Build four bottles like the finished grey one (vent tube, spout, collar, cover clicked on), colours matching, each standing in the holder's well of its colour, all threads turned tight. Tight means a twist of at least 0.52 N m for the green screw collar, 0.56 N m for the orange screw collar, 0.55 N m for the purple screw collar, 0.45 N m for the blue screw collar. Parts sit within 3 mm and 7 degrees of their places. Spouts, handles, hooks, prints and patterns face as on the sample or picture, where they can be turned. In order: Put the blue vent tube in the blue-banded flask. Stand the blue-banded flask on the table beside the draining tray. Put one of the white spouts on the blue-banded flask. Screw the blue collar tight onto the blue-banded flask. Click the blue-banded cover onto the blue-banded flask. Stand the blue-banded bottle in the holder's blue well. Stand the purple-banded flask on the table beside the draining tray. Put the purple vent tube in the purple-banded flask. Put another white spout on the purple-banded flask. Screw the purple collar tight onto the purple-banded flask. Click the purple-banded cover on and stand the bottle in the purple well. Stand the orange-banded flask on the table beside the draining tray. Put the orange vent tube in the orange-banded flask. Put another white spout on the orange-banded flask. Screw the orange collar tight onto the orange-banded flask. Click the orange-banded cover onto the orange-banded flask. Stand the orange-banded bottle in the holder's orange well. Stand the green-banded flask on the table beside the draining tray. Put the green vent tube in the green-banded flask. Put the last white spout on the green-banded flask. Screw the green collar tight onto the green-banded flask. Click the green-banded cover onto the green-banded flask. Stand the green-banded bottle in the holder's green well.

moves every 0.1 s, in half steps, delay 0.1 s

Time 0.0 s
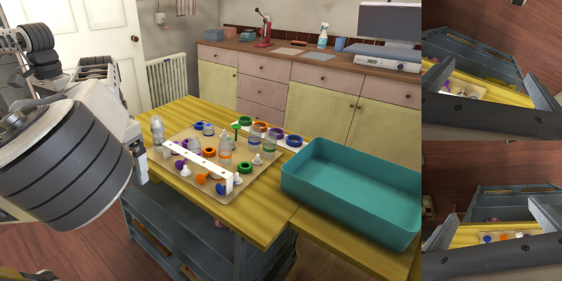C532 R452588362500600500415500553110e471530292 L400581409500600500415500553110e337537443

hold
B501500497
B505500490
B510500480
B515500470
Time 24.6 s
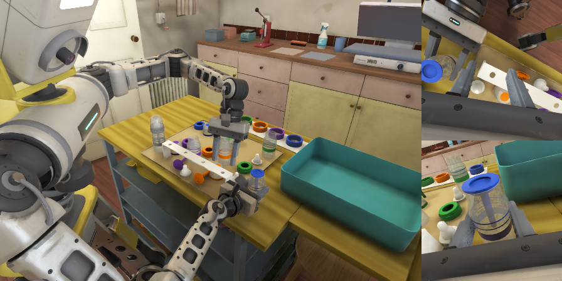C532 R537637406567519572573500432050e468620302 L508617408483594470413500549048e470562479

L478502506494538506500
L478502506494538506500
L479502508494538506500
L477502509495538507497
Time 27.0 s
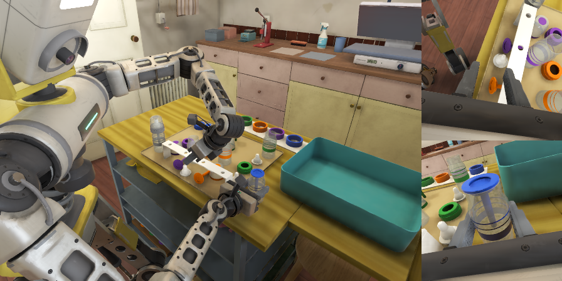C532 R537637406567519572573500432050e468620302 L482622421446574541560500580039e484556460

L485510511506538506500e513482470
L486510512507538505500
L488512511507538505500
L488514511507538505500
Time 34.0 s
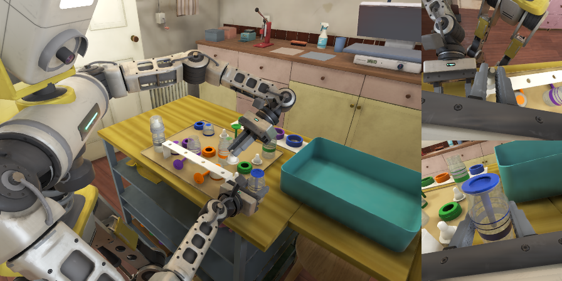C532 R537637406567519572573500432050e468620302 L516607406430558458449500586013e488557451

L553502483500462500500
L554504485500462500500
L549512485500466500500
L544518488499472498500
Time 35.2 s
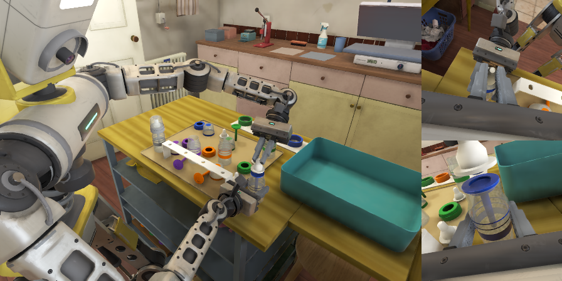C532 R537637406567519572573500432050e468620302 L533612401456557431416500554013e488563450

L501516502506500494500
L501518502
L501514502502500499515
L500510500
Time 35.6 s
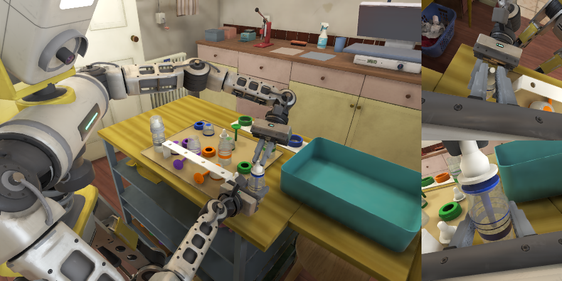C532 R537637406567519572573500432050e468620302 L533614401457560433416501554013e488563451

hold
hold
hold
hold
L500482500
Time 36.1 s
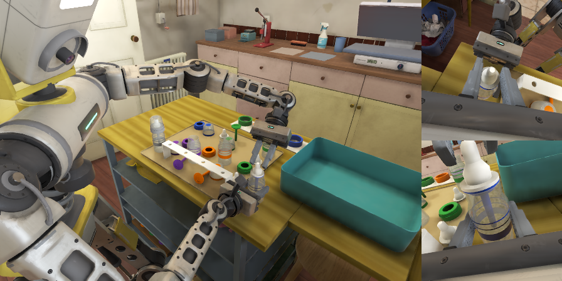C532 R537637406567519572573500432050e468620302 L533615401457560433416501554028e488564451

L499462503500498500500
L495444515503494498500e487448533
L488442532509490495504e472436555
L478458561512484493500
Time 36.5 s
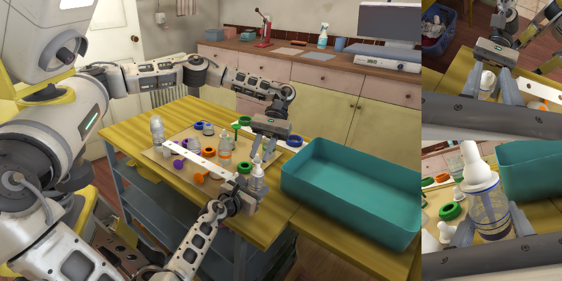C532 R537637406567519572573500432050e468620302 L533609403459561433415501553028e487558454

L469482582514482492504
L463504595515480494500
L462516598518478494504
L463524600519476493500
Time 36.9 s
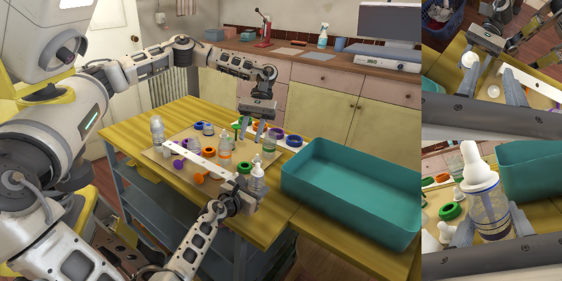C532 R537637406567519572573500432050e468620302 L527603419471570435409501541036e475548473

L464528597521474492504
L462532598524474493500e419512563
L463534600525474495504e421520555
L463534600524472498500e420520546
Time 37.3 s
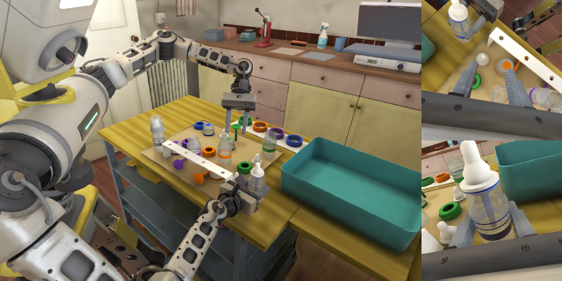C532 R537637406567519572573500432050e468620302 L519609440487581443403501523044e458548488

L464532597524472498504e427524537
L464532597525472499500e427520530
L462532598526472501504e435520524
L462532598524472502500
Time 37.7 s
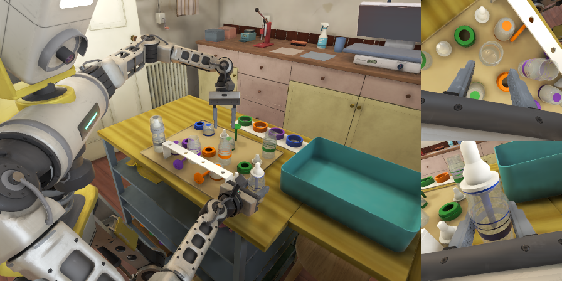C532 R537637406567519572573500432050e468620302 L511616461500590457400501502052e441552496

L461532601524472502504
L460532599525474504500
L458532600524474505504
L458532600522474506500
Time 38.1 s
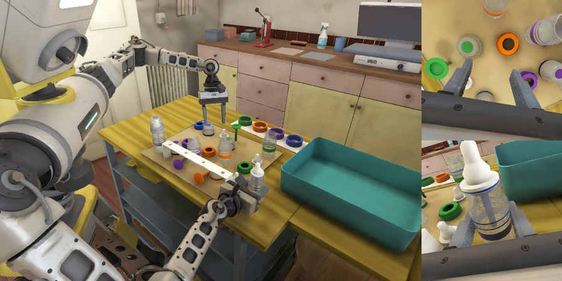C532 R537637406567519572573500432050e468620302 L502623482505596474402501482060e428557500

L457532601522476506503
L458534600520478507500
L459536597518478508500
L464534585516482507500
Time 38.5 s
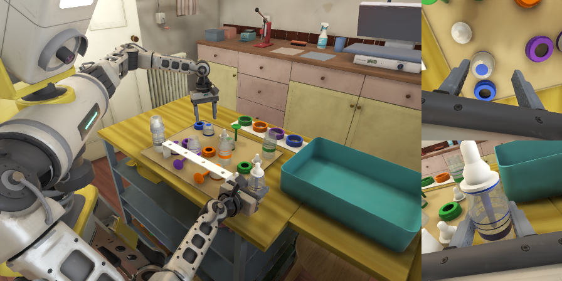C532 R537637406567519572573500432050e468620302 L493630504504599490407501464067e420561500

L469532571512486505500
L478528550507490505500
L486522529504494502503
L495512512503498501500
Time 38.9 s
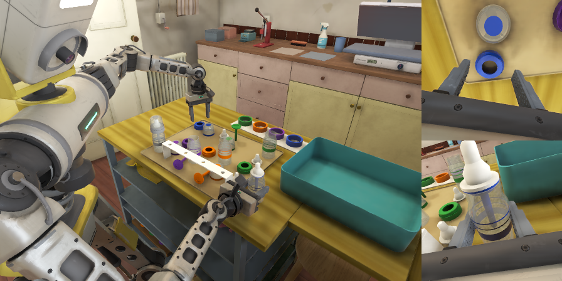C532 R537637406567519572573500432050e468620302 L486637520501600499411500454067e419562500

hold
hold
hold
hold
hold
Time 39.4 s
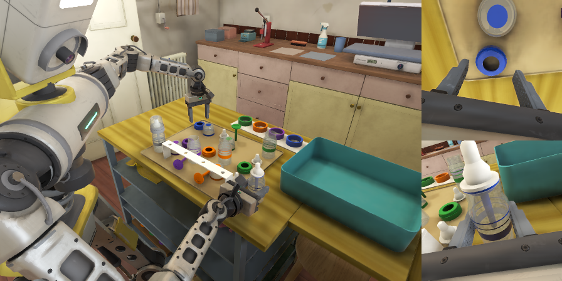C532 R537637406567519572573500432050e468620302 L485638521500600500412500453070e420562500

L501512502
L501526502
L501536502
L501538502
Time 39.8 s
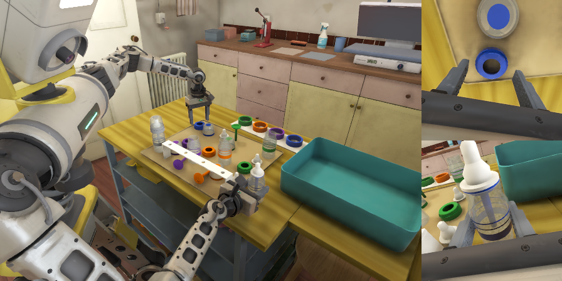C532 R537637406567519572573500432050e468620302 L485642521500600500412500453070e421562500

L500532500
L500520500
L500510500
hold
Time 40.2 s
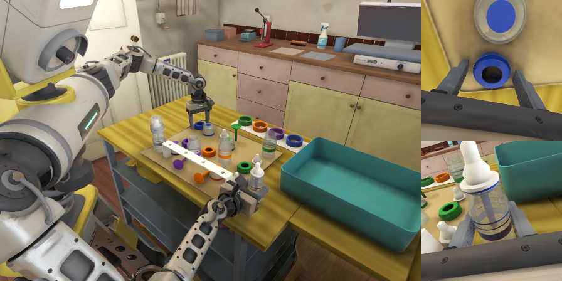C532 R537637406567519572573500432050e468620302 L486647521500600500412500453070e424562500

hold
L501500502500500500475
hold
L500500500
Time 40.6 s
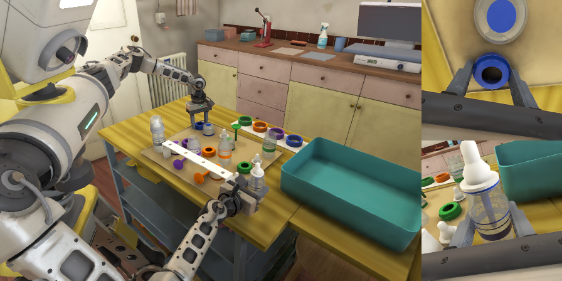C532 R537637406567519572573500432050e468620302 L486648521500600500412500453055e424562500

hold
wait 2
L500486500
L502466499
L502438496500494500500
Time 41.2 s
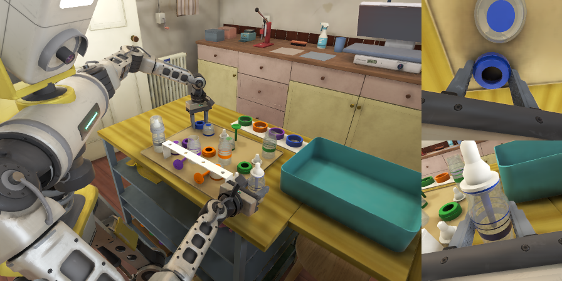C532 R537637406567519572573500432050e468620302 L486646521500600500412500453055e423562500

L505418488500486500500
L516416463500480500500
L526428437499476503500
L535450413499474503500
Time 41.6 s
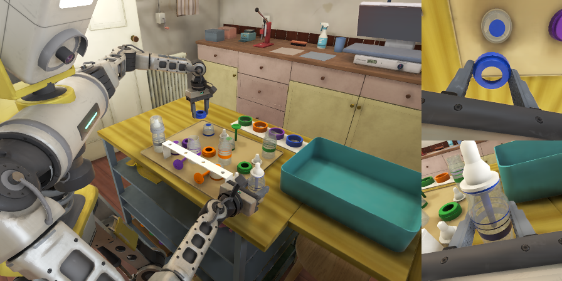C532 R537637406567519572573500432050e468620302 L488629516501600500418501443055e418562500

L540468401500472500500
L541478395500468500500
L541480395498466501500
L542478397498464501500
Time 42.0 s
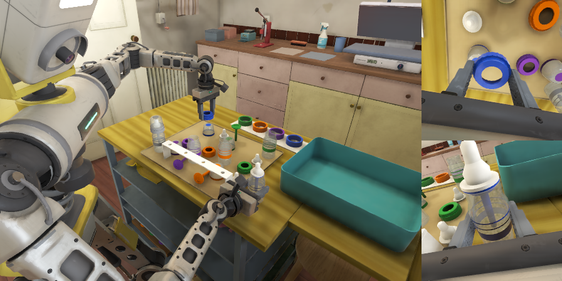C532 R537637406567519572573500432050e468620302 L496622495500600501432501427055e423560500

L542478397500464500500
L541480395499464498500
L541480395499462498500
L542478397500462500500e575470473
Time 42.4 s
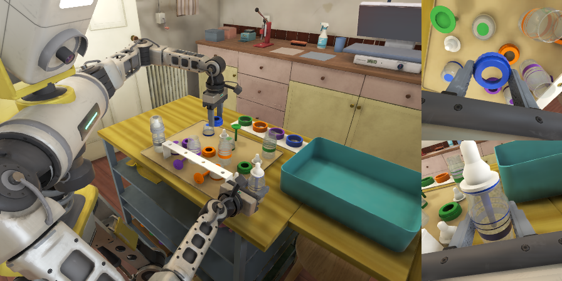C532 R537637406567519572573500432050e468620302 L505618472500600500454500411055e436556498

L542478397500462500500
L542478397500462500500
L542478397498462501500
L544478396499462498500
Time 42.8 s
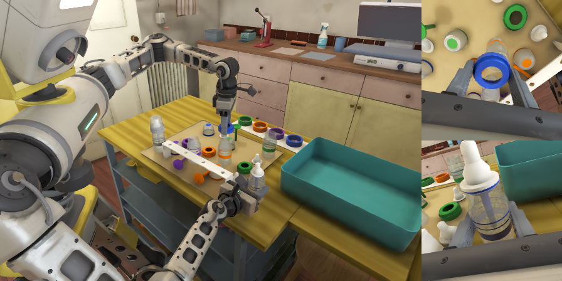C532 R537637406567519572573500432050e468620302 L514613450500600501480501402055e453550491

L542478397499464498500
L542478397500466500500
L542478397500468500500e568476426
L542480397499470498500e564478419
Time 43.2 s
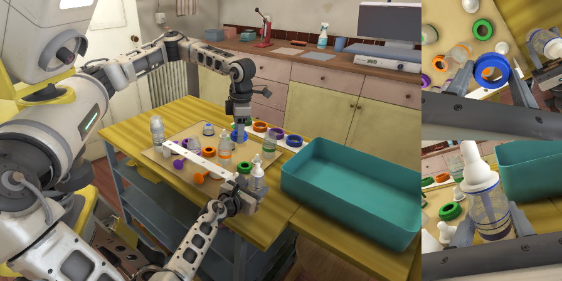C532 R537637406567519572573500432050e468620302 L523608428500600501506501400055e469546478

L542482400499472498500
L539498404499474498500
L533518417500478500500
L521548449500486500500
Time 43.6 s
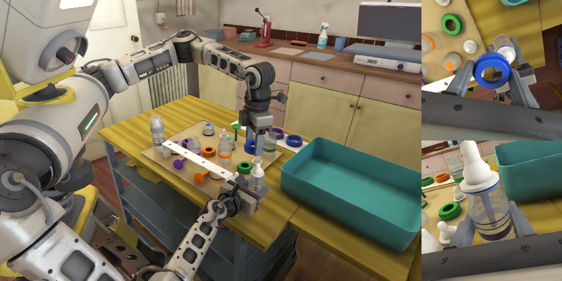C532 R537637406567519572573500432050e468620302 L532606407500600500526500403055e481543461

L510568481499492498500
L502564499499496498500
L501542502
L501520502
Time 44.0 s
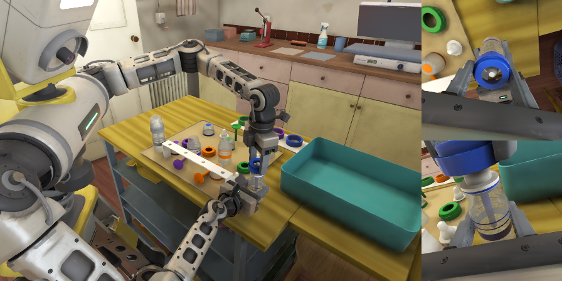C532 R537637406567519572573500432050e468620302 L534618402500600500531500405055e486549455

hold
hold
hold
L500504500
L501508502
